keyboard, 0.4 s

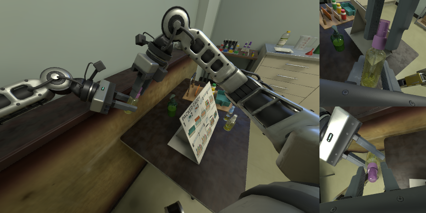R -73 199 298, -52 85 -7, 43 33 84, 32. L -97 250 295, 83 53 16, 18 3 -98, 32. Base. Head -19 41. Camera 526, 0 66 75, 100 0 0

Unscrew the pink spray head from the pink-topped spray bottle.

R> k23 e39 l3 L> x31
